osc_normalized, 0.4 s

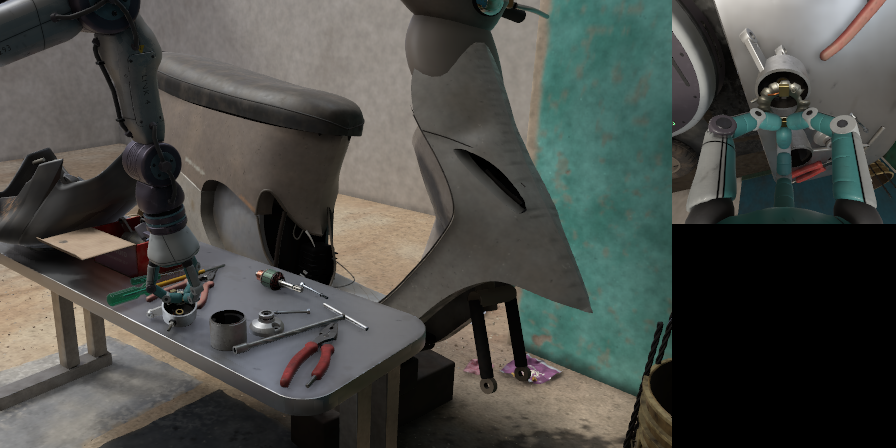R 428 -47 500, 17 -2 -98, 80 -58 16, 6, tips 0 -10 111, 9 5 112, -7 4 111. Camera -156 -843 932, 73 61 -30, 65 -76 1

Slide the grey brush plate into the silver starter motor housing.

[0.010, 0.022, -0.059, 0.000, 0.002, 0.015, 1.00, 0.000, 0.000, 0.000, 0.000, -0.006, 0.000, -0.006, 0.000, 0.006]
